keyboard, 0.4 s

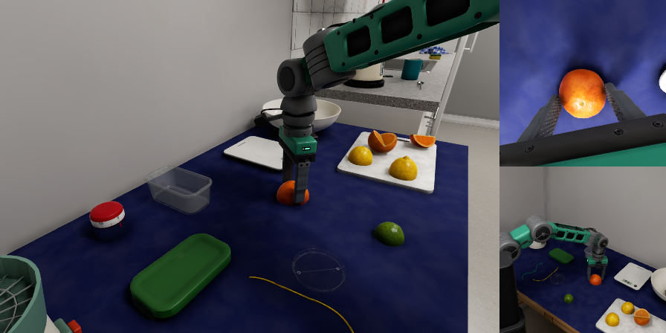R 99 362 561, 0 100 0, -21 0 98, 71. Camera 388, -1 47 88, 100 2 0

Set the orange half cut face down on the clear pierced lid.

> d2 r20 s23 x4
